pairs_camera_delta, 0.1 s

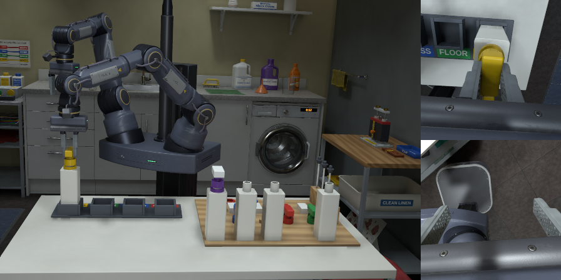R -566 -181 1958, -5 97 22, -91 -13 39, 110. L -459 39 1644, -4 98 22, -100 -2 -9, 23. Base. Camera 635, 5 -97 -22

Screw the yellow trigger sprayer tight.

R: position x=+0 y=+0 z=+0 | L: position x=+0 y=+0 z=+1 rotation rx=+0.0 ry=+0.5 rz=+0.1 grip=+19 | base forward=+0 left=+0 turn_left=+0.0
